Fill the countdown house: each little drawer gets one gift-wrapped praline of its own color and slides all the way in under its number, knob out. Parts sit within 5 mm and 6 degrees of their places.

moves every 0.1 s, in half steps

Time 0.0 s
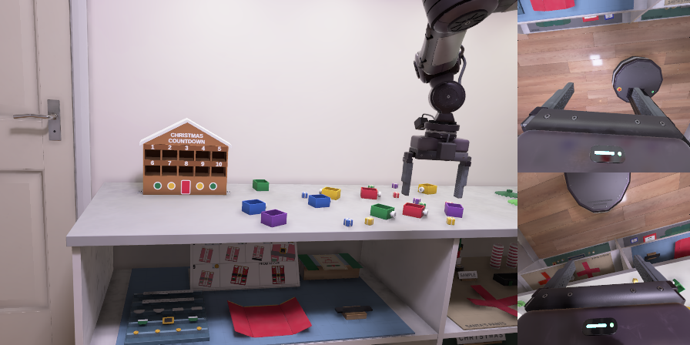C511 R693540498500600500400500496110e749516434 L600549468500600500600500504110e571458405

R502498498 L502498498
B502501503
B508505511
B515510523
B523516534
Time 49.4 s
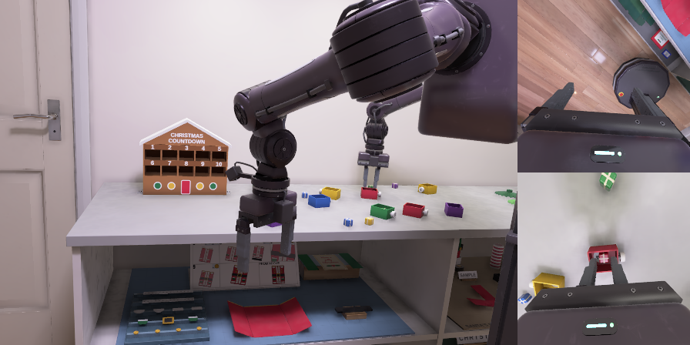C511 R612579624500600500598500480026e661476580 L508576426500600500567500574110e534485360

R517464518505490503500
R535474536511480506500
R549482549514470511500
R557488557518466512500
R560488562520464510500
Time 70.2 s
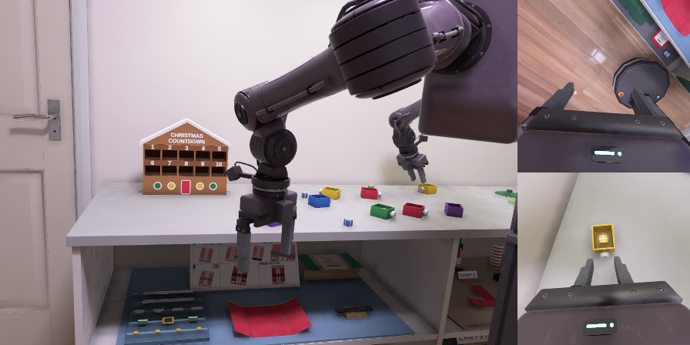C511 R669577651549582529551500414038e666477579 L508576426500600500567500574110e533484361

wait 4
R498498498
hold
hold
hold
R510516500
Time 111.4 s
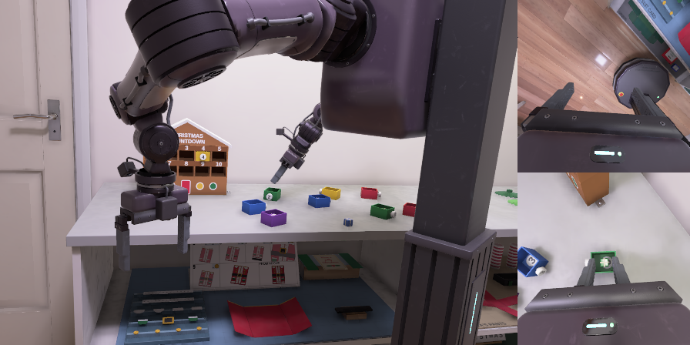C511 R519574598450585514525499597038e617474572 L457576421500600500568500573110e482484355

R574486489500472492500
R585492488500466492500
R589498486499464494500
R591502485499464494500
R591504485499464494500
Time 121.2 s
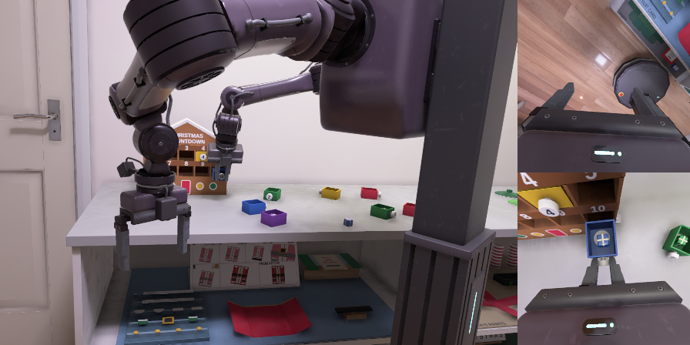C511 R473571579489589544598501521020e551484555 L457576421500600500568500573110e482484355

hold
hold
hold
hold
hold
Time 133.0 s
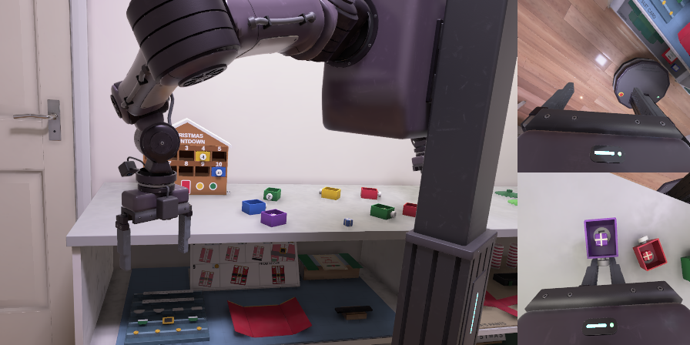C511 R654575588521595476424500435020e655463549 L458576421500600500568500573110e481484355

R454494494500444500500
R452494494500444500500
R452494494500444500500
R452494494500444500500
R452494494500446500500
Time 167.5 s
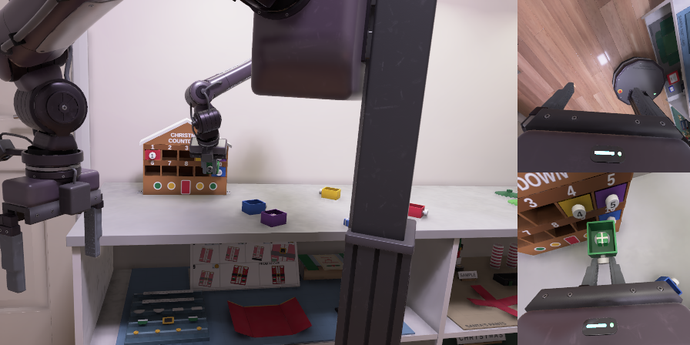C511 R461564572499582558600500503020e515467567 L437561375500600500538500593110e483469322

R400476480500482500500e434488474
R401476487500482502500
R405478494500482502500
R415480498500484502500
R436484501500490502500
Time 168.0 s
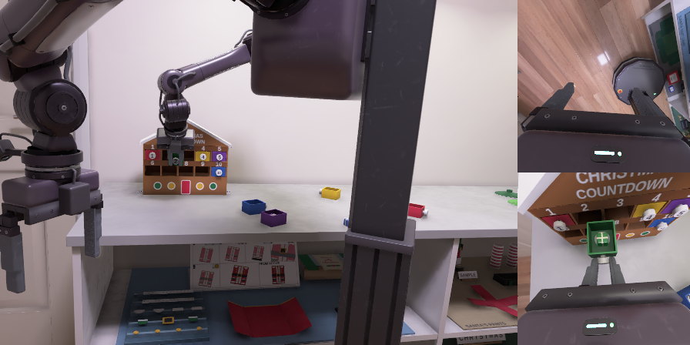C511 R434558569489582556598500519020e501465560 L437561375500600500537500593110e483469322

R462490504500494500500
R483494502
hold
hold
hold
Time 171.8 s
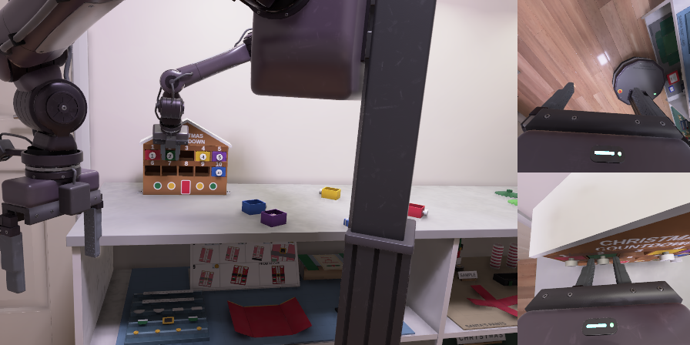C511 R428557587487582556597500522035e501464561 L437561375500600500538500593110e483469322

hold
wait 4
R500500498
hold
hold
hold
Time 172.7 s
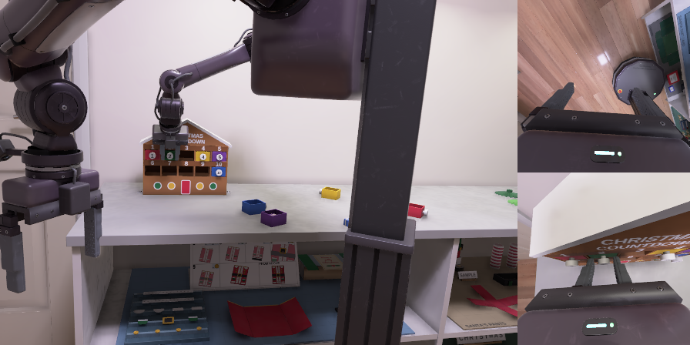C511 R427558587487582556597500522035e501464560 L437561375500600500538500593110e483469322

R506496489
R511494478500502502500
R520494472497506503500
R535498469495512505503
R562504470490522508500e531498519
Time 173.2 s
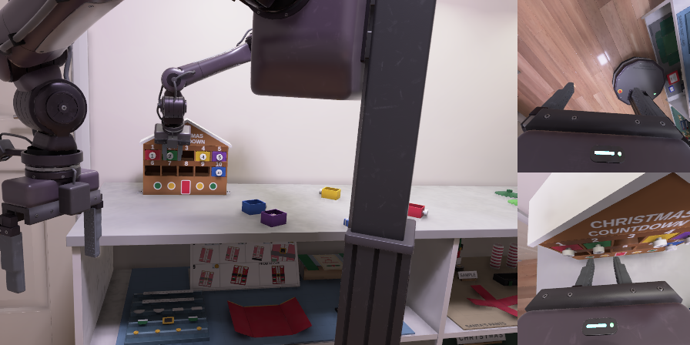C511 R432557581488582555598502518035e503464562 L437561375500600500538500593110e483469322

R583506477485530511500e549498527
R595510488481536512500e565502530
R597514496481538514500e572500528
R598516501483540513500
R597514505483542511500
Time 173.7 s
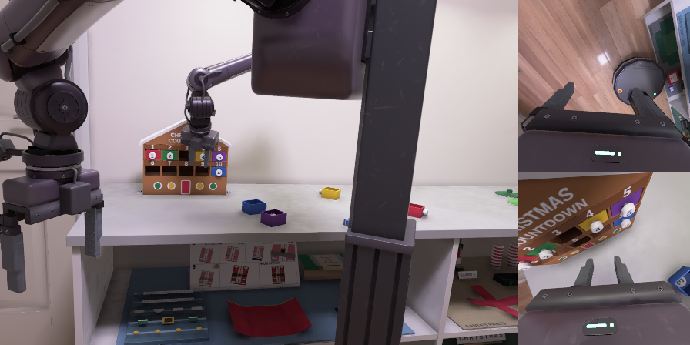C511 R457560578495589545597515482038e522463570 L437560375500600500538500593110e483469322

R596514508484542509500
R594514508484542509500
R594514512484544509500
R595514516484544507500
R594514518487544505500
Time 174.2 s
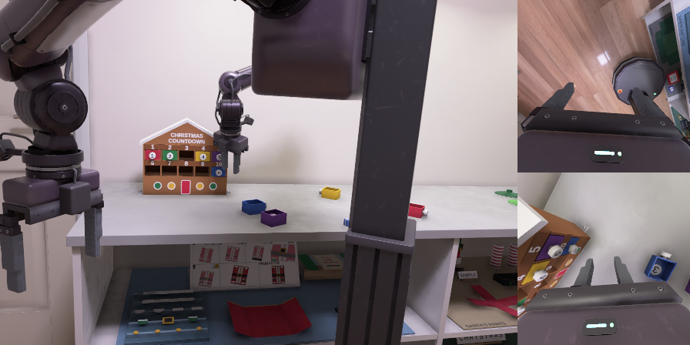C511 R480564580502595532582517446038e544462573 L437560375500600500537500593110e483469322

R591512522487544503500
R591514524487544501500
R590514528489544502500
R592514530490544500500
R591512534490544500500
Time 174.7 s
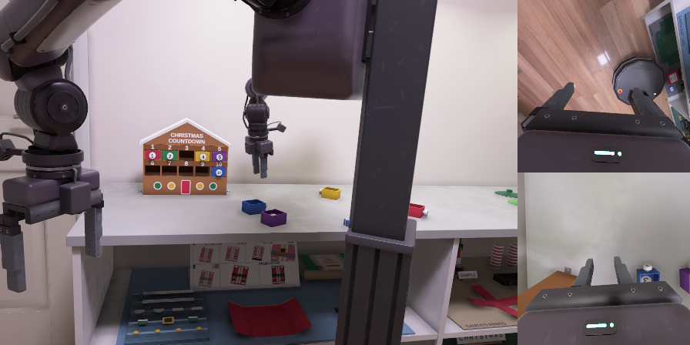C511 R505568587510598518551511415038e561458570 L437560375500600500538500593110e483469322

R589512535490544498500
R588514537493546496500
R585514541493546494500
R584512545493544494500
R584512547495542493500
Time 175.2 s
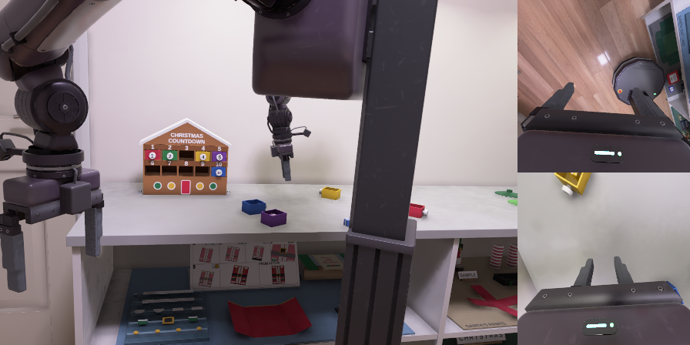C511 R532572599519598502506501400038e567456569 L437560375500600500537500593110e483469322

R584512549496542491500
R581512550496542491500
R581512552496542489500
R575512551496540489500
R567510549498536489500
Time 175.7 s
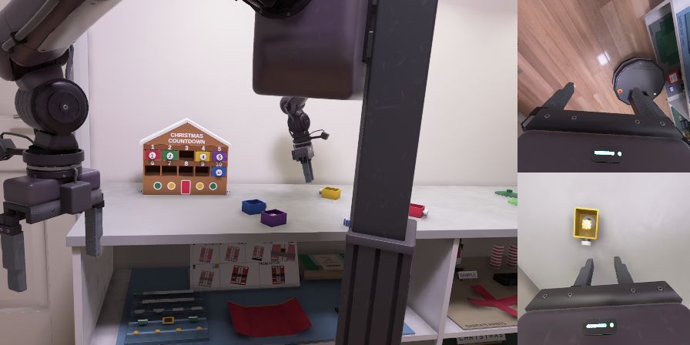C511 R554576614526596489466498406038e560461570 L437560375500600500538500593110e483469322

R549506537500526492500e449532507
R530502523501516494500
R514498511
R508498502500502498500
R502498498
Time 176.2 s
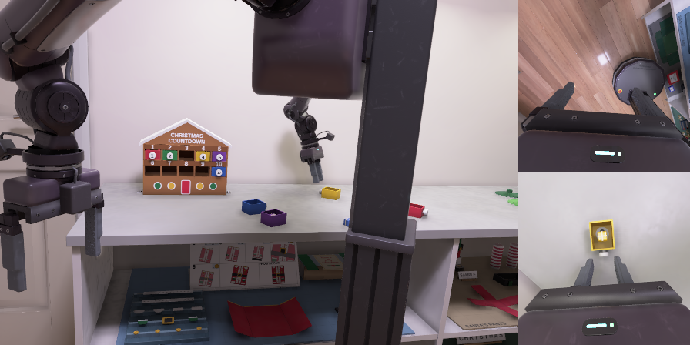C511 R562577620529594484453500412038e552467571 L437560375500600500538500593110e483469322

hold
hold
R507518495
R514536493
R516544491
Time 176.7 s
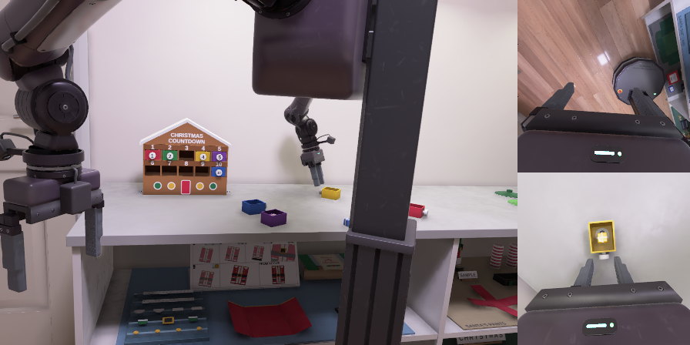C511 R563582619529594484453500412038e550470571 L437560375500600500538500593110e483469322

R512542492502500500475
R508530493
R505516497
hold
R500500498
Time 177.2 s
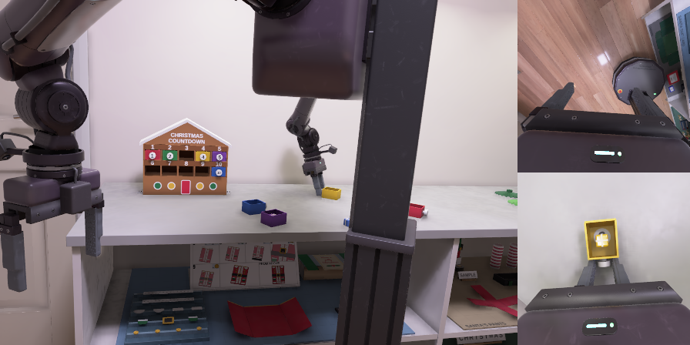C511 R565589619529595485453500412023e548475570 L437560375500600500538500593110e483469322

hold
hold
hold
R500498498500500500492
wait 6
R501482496
R499464496
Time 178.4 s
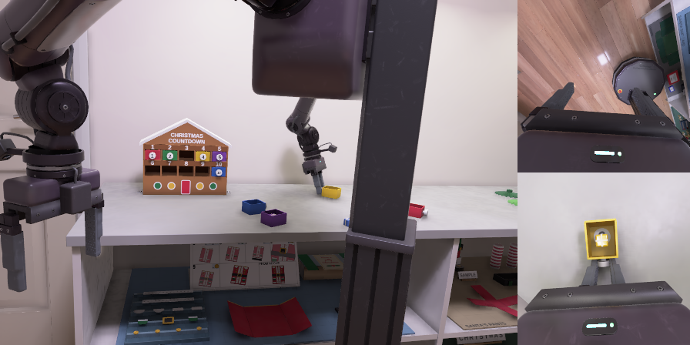C511 R565587619529595485453501412020e549474570 L437560375500600500538500593110e483469322

R492452490500496500500
R480450479500490500500
R459454464500480500500
R441460450500470500500
R433472443500466500500
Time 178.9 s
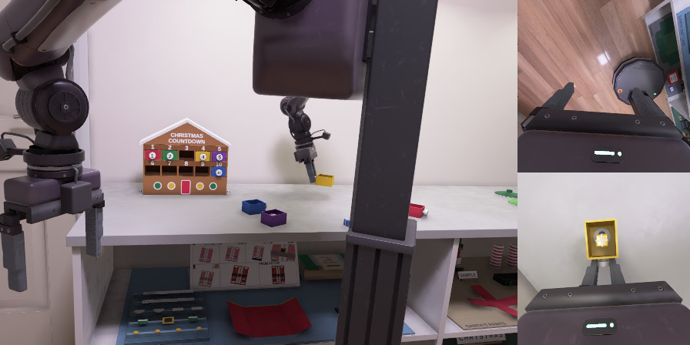C511 R556576611531595490466501406020e561460570 L437560375500600500538500593110e483469322

R427484439498464500500
R425490441498462500500
R424492443500462500500
R424492443500462500500
R422490446500462502500
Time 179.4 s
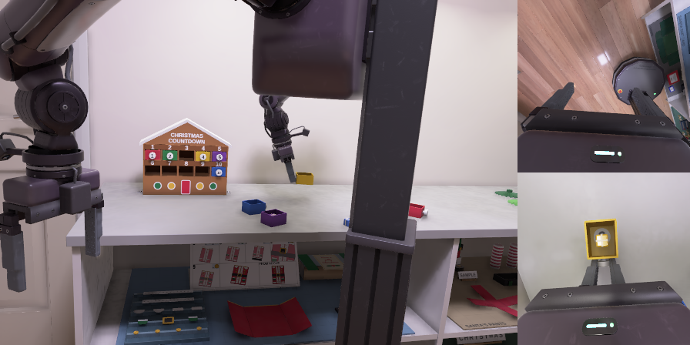C511 R533572594533594503506501400020e562459570 L437560375500600500538500593110e483469322

R423492449498464500500
R421494448498464500500
R421494450500462500500e451508510
R420494454500462500500
R419492456500462500500
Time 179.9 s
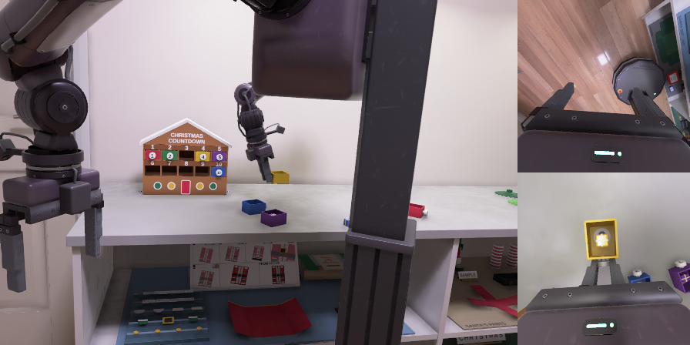C511 R510571581530594514541500409020e550462572 L437560375500600500538500593110e483469322

R419496456500462500500
R416496461500462502500
R416496463500460500500
R413496465500460500500
R413498469500462500500e419500489
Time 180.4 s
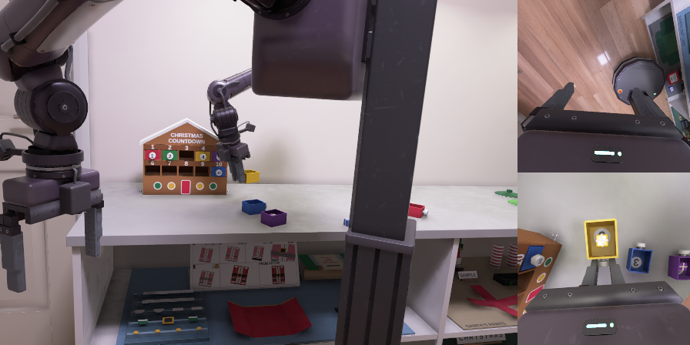C511 R486570571523595524572500431020e532466572 L437560375500600500538500593110e483469322

R414498473500462500500e417494484
R411496477500462502500e428496482
R412498479500462502500
R412500483500462500500
R411500487500462500500
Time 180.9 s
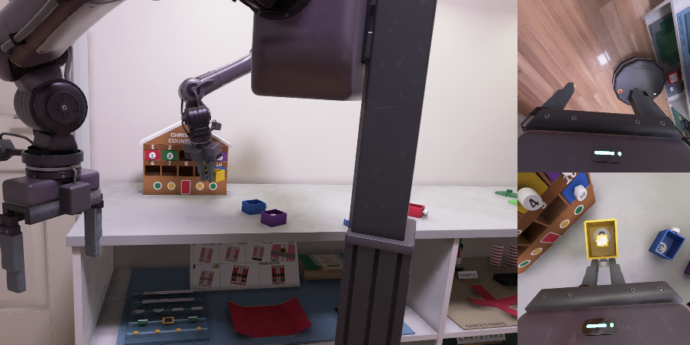C511 R460570565513595530592499462020e512466566 L437560375500600500537500593110e483470322

R408500490500460502500
R409502495500462502500
R408502499502462502500
R407502503502462502500
R409500505500464500500
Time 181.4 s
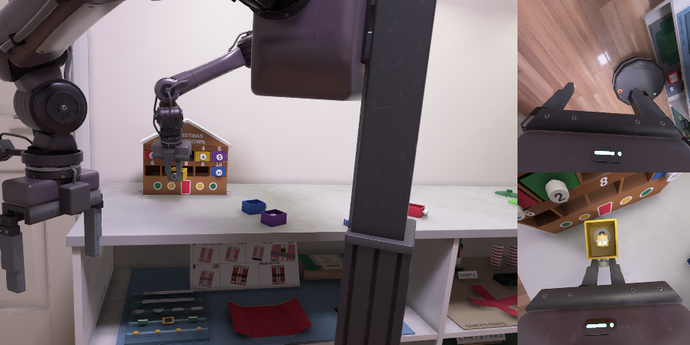C511 R434571564501595533600500498020e497467557 L437561375500600500538500593110e483470322

R412500508500466500500
R420502509500468502500
R443502510500476502500
R468500507500484500500
R487500503
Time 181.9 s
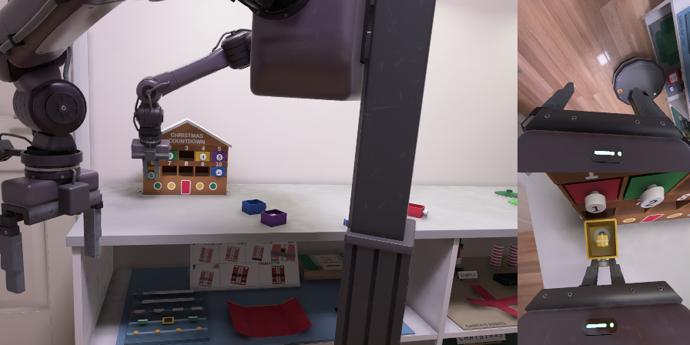C511 R417571566494595531598500521020e486469547 L437561375500600500538500593110e483470322

hold
hold
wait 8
R505500503
hold
hold
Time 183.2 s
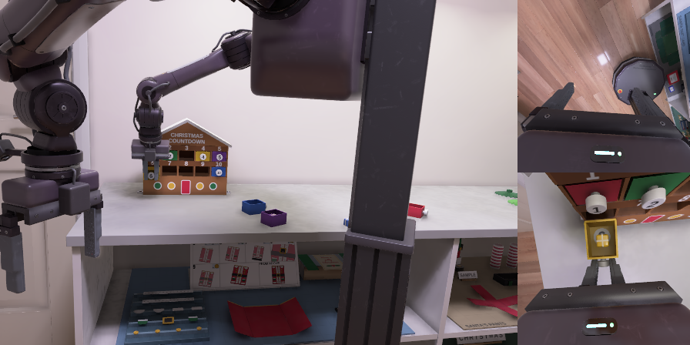C511 R417572567494595532598500521020e486469547 L437561375500600500538500593110e483470322

hold
R504496509502498502500
R504496519502496502500
R501498523
R500498520
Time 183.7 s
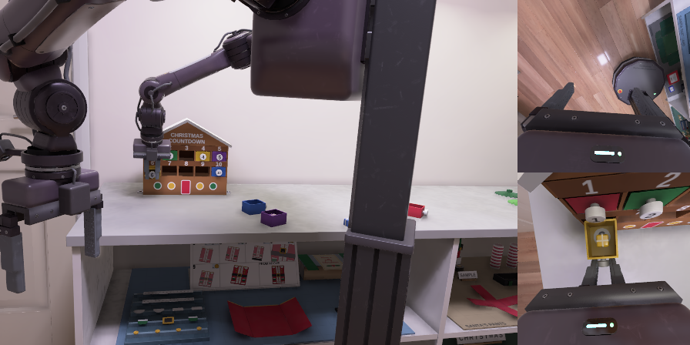C511 R417571570492594532597500522020e487469548 L437561375500600500537500593110e483470322

hold
hold
hold
hold
hold
R501498515
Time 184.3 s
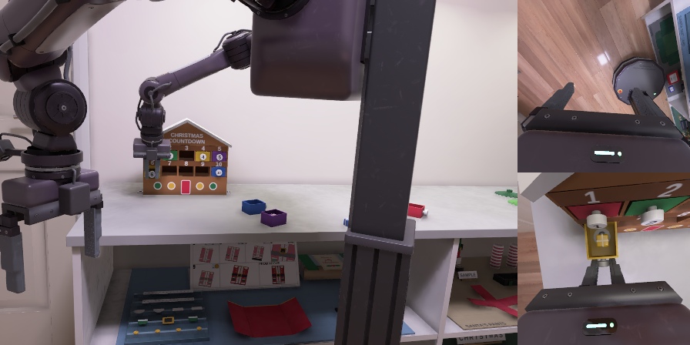C511 R416571571492594532597500523020e487469548 L437561375500600500537500593110e483470322

R498500528
R496500536
R495498542
R495498542
R496498536
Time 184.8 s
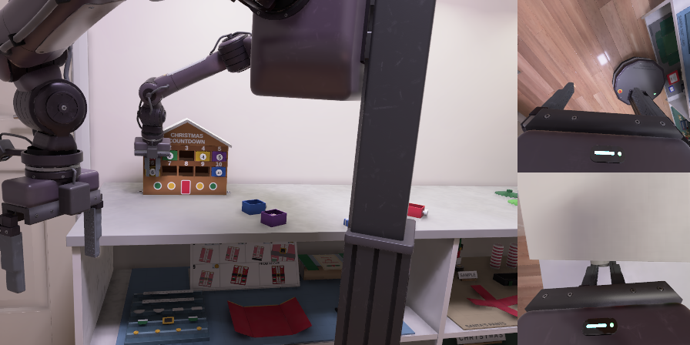C511 R414572581492595532597500523020e485471545 L437561375500600500538500593110e483470322

R498498526
R501498515500500500515
R503498507
hold
hold
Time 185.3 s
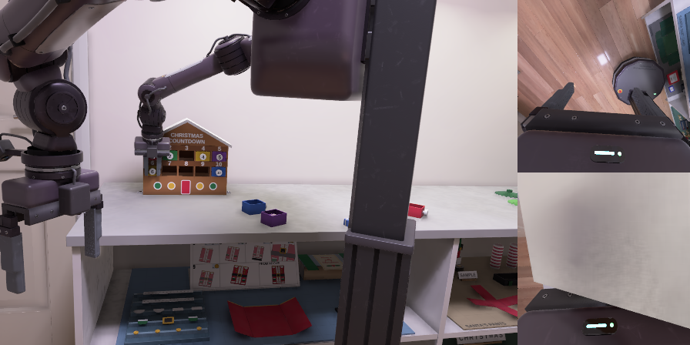C511 R413572584492595531597500522034e482473541 L437561374500600500537500593110e483470322

hold
hold
R505498503
hold
hold
hold
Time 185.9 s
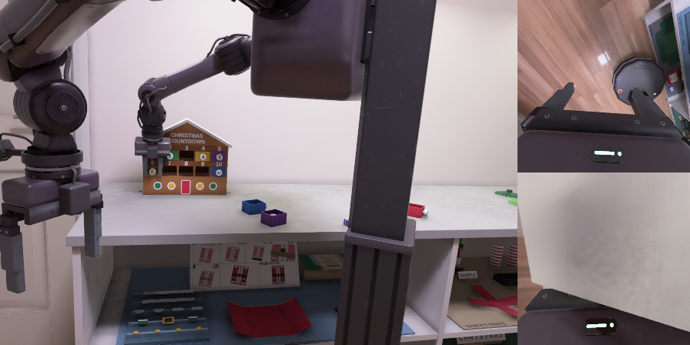C511 R414572584493595531597500522035e483473541 L437561375500600500538500593110e483470322

R506496493
R510494482502498500500
R521492468500494500500
R535490461496486501503
R556490459492476500500
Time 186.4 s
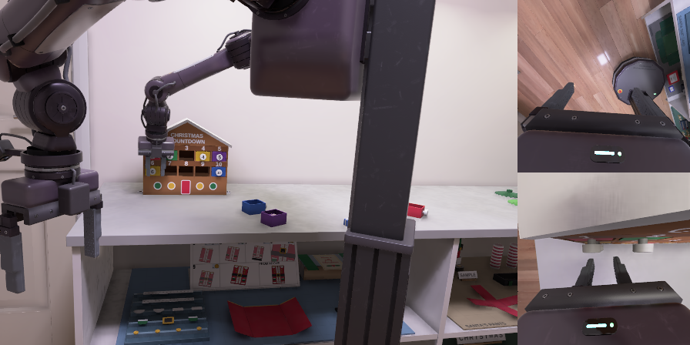C511 R419570577490595530595501530035e489468551 L437561375500600500538500593110e483470322

R574492463490466498500e583480571
R581492466488460499500e587482564
R584494471487456501500
R584498473489456502500
R586500473489456504500
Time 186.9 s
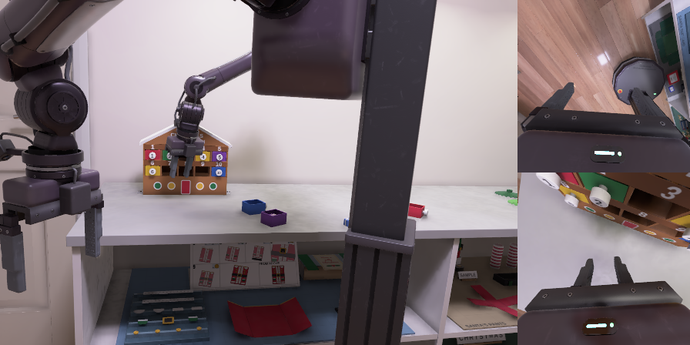C511 R441569568480597514576506564038e515462568 L437560375500600500538500593110e483469322

R584498473490456506500
R584498473492456507500
R584500473492456507500
R586502473492456509500
R586502473494456511500
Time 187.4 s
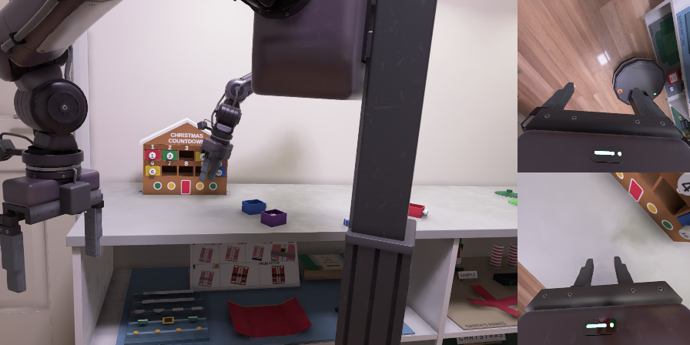C511 R465569561471596497542515589038e543459573 L437560375500600500538500593110e483469322

R584504473495456513500
R584504473497456514500
R584504473497458516500
R582506473499458516500
R584508473500458518500
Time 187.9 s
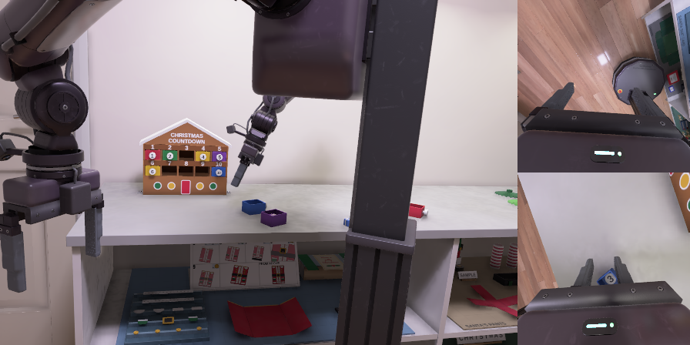C511 R487571553462590481500521598038e568457568 L437560375500600500538500593110e483469322

R584506473500458520500
R584508473500460520500
R584510473502462521500
R583510475501462523500
R583510475503462525500e515478489
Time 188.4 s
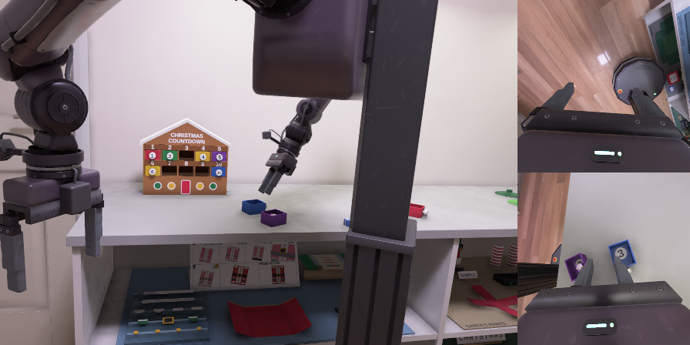C511 R510573546453582466461515591038e582452561 L437560375500600500537500593110e482469322

R581512475502462527500e496480501
R579512474503466525500e484484509
R571510476505470524500e479492512
R553508483504478519500e479500512
R534506487501486513500e488506508
